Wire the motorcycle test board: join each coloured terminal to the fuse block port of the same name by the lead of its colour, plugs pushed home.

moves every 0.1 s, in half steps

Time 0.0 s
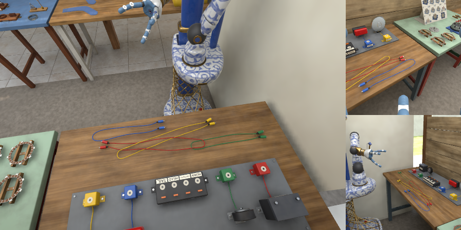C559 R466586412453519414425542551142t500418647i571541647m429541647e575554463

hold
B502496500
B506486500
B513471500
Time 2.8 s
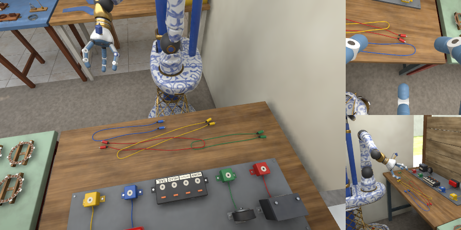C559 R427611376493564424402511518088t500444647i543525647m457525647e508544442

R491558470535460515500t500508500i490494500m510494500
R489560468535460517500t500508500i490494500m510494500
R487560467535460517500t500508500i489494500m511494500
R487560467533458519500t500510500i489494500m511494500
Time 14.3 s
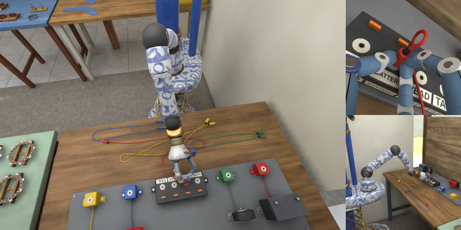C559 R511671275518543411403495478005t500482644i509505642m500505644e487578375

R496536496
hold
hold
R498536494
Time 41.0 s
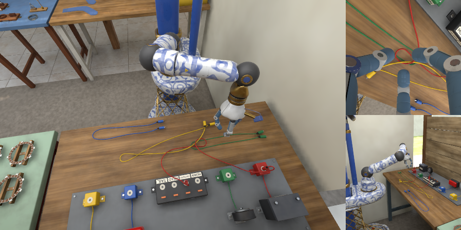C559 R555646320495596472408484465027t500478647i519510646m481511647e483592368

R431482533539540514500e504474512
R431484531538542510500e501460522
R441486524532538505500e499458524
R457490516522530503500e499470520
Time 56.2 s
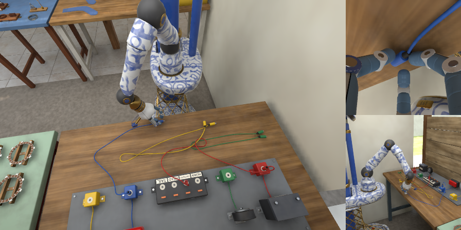C559 R479684355547588503475510596020t500480646i512508643m482511646e484565388

R504518500t500505500i502500503m503497500
R504518500t500499500i508503504m504497500
R504516500m504497500
Rt500499500m504497500
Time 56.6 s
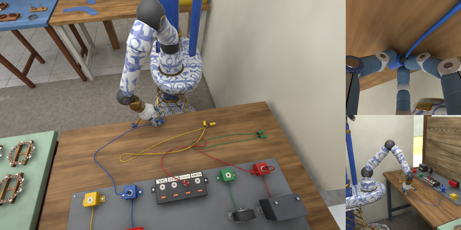C559 R479686355548588503475511596013t500481646i506506641m486508647e484565388

Rm505497500
Rm505497500
Rt500503499i507501504m504498497
Rt500509496i499497500m511493492
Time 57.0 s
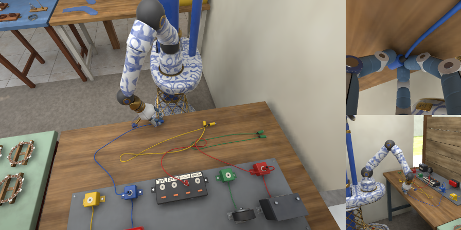C559 R479686355548588503475511596011t500481646i506506641m489506648e484565388

Rt500516493i491492495m520489486
R504506500t500526485i481486484m529483475
R504492500t500531480i474482476m533480467
R504462500498496504500t500531479i474482475m532480467
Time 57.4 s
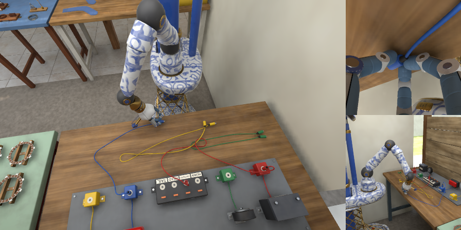C559 R479686355548588503475511596006t500482646i506506641m494506644e484565388

R504426496494490512500t500528482i475483477m529480471
R507404480489482522500t500522487i480486483m523483479
R510398460485474529500
R512406442481470533500t500526485i478484480m526481474
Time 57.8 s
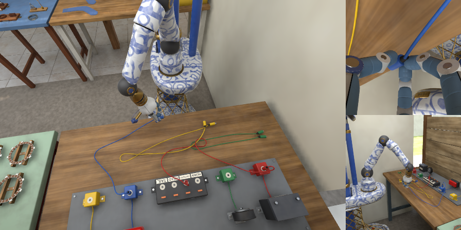C559 R480668351535594501462513591006t500483645i506506642m495506644e492555401

R517420431477468535500t500529482i475482476m529479469
R517436421475466537500t500530480i473482474m530478467
R517448417472466539500
R517458415471466537500
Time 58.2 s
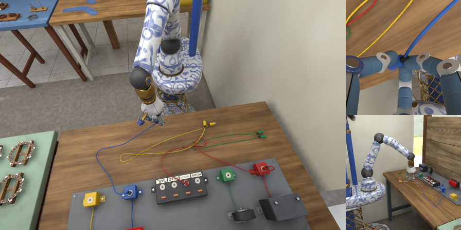C559 R483653334510599489437515576006t500483645i506506642m495506644e499551408

R517466413469466537500
R515474413467466537500
R516478411465466535500
R514484410463466533500
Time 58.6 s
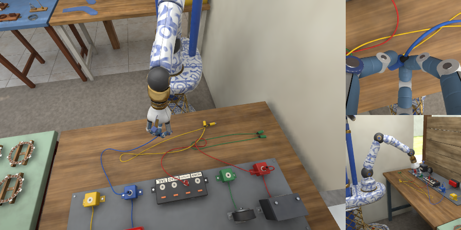C559 R485647315490594466417511555006t500483645i506506642m495506644e505551408

R512490410463466533500
R512496410463466533500
R512502408461468530500
R512506406461470526500
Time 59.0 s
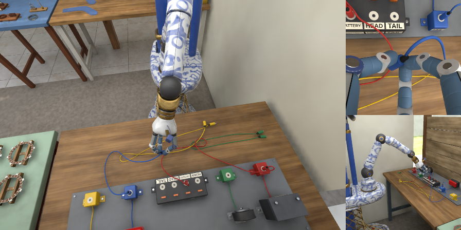C559 R488644295482578440405502531006t500483645i506506642m495506644e510555402

R510512404461472524500
R508522402463474523500t500529481m529477468
R506532406465476521500
R501538426471482517500
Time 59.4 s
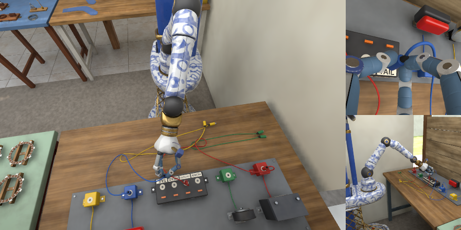C559 R491647274485558420401491512006t500483645i506506641m495506644e514564390

R498540450480488511500
R495530474488494506500e509534466
R494520488e507520482
Rt500525485i477485480m524479475e502510492
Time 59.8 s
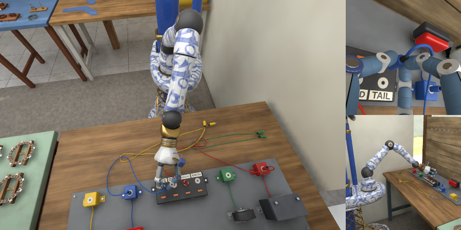C559 R492652266487549414401487507006t500483645i506506641m495506644e516571383

Rt500521488i482487485m520481480
hold
R498502502
R496504502
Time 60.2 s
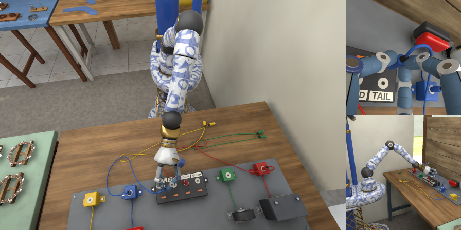C559 R491653266487549414401487507006t500483645i506506642m495506644e516572382

R488512512498498502500
R479524519494498504500
R479540521492500506500
R485550515492502506500e529536479
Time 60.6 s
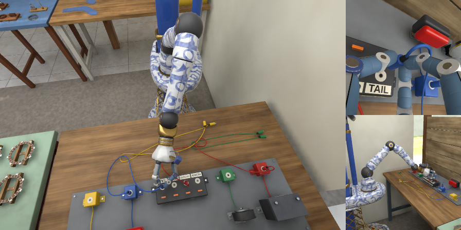C559 R488657269487546412401485507006t500483645i506506642m495506644e516574381

R492546508494502504500e525536479
R496536504i481488485m520480481e515526483
R498526502
R500518500
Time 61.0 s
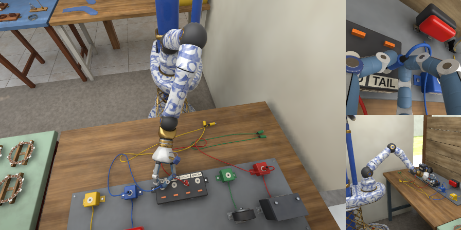C559 R487666271485543411402483508006t500483645i506506642m494506644e520580377

R500516500
R500516500t500523487i479487483m521479478
R500516500t500526485i476485479m525477474
Rt500529482i473483475m528476469
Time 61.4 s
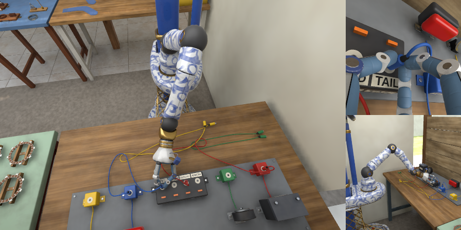C559 R487667271486542410402484508006t500483645i506506642m495505644e520581376

Rt500530481i472482473m529476467
hold
hold
R498518500
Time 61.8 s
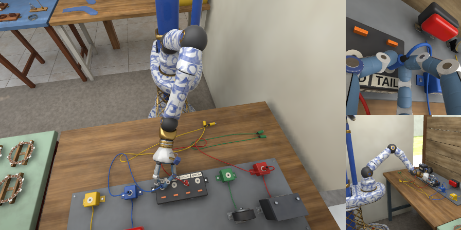C559 R487667271486542410402484508006t500483645i506506642m495505644e520581376

R498528500
R498536500
R498536502t500530480i473482474m530480467
R496536500
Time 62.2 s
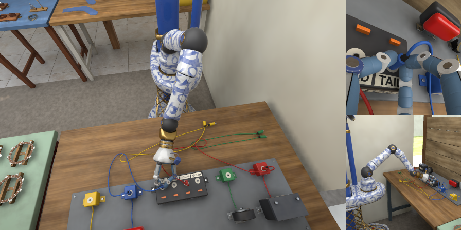C559 R488669271486541410402484508006t500483645i507506642m497506643e520583375

hold
hold
hold
R494514500t500516492i484489489m516488487
R494500500t500499500i499500500m500499500
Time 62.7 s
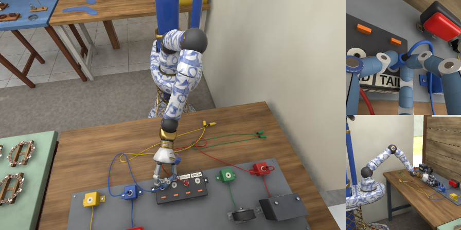C559 R488669271486541410402484508006t500484645i508507642m497507643e520583375

R494498500i500500501m499500500
R496500500t500500499i501501500m499501499
R498498508t500500499i502502500m499501499
R501490520
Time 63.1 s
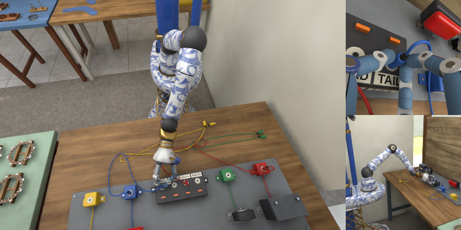C559 R487669271486543411402484508011t500480645i510507642m495507644e520581376

R508468544506502500500i500501500m500501500e508456538
R517448567514502499500t500499500i501501501m497502501e507428564
R531434581526504495500t500499501i505501503m490504502e500408590
R539430584536508491500i506502503m489503502
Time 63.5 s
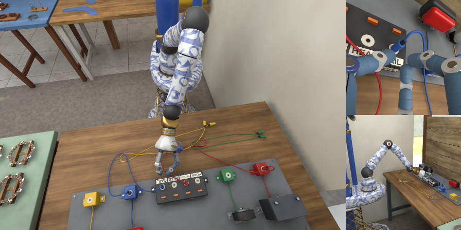C559 R490661282485548414402484508014t500480645i511509643m493509644e521568388

R549434584544508492500t500499502i506502503m491502502
R553442580546506490500t500499501i505501502m494501501
R555450576548504490500i503501501m497500501
R557454574550502490500m498500501
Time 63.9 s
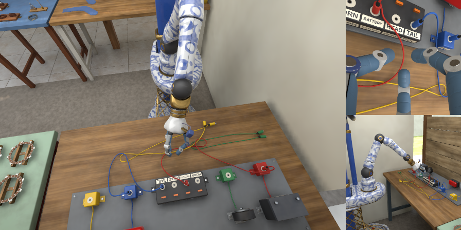C559 R501648301485575436401488509026t500478646i518510646m482511646e518554407

R559460572552500490500
R559468570552500490500
R559476568550498490500
R563480569550494490500
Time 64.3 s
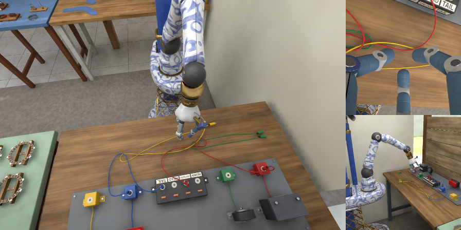C559 R512642316490594466401492506027t500478646i518511646m481511647e515551412

R563488569552492490500i501500500
R563498569552492490500
R563512567552490490500
R565524567550488490500
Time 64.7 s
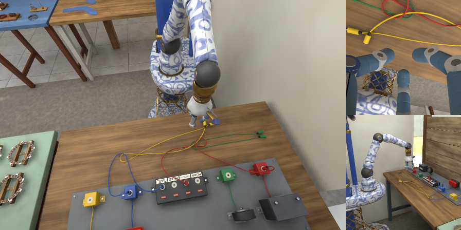C559 R526642331497600500400497499027t500478646i519511646m481511647e517554408

R562544561550486490500
R556564554548486492500
R546586544546486492500
R535596531542486492500
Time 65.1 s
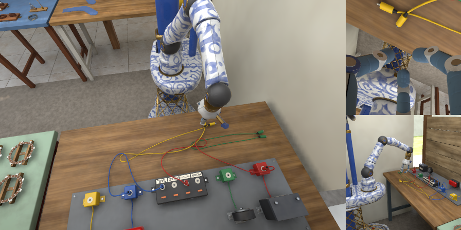C559 R537655344501594534401505489028t500478646i519511646m481511647e524563396

R519588517532488493500
R510570506522492495500
R504544504512496496500
R500524502
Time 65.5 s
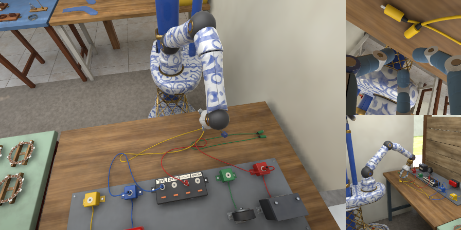C559 R540670346501586550402510484028t500478646i519511646m481511647e527575384

hold
hold
hold
hold
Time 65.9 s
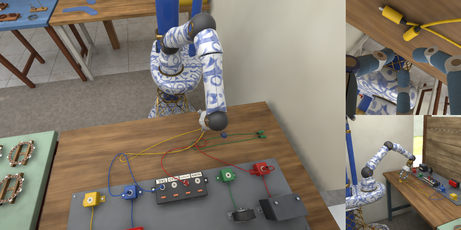C559 R540671347501586550402511484028t500478646i519511646m481511647e527575384

R500514502498502500500
R500530504498504500500
R500544506498506500500
R500550504496506500500
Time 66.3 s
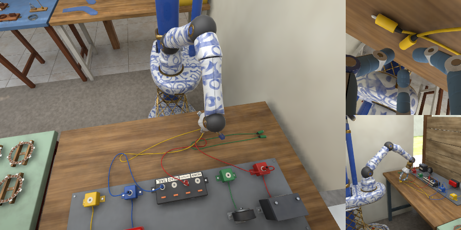C559 R540678347503587549401511487028t500478646i519511646m481511647e528576383

R500544502496504500500
R500532500
R500520500
R502516502t500502500i499500501m503498500
